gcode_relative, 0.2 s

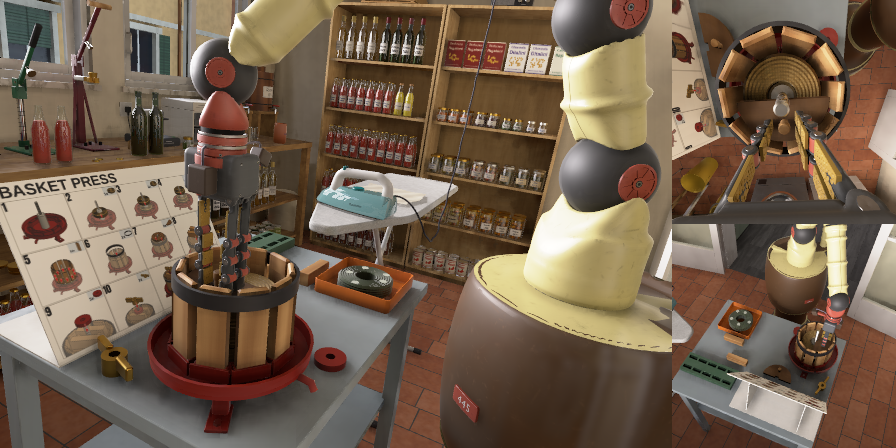R 576 -135 189, -1 0 -100, -68 73 0, 36. Base. Camera 644 467 460, -36 -89 -29, -93 34 11

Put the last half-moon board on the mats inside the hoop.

G91 G1 X-0.1 Y0.2 Z2.3
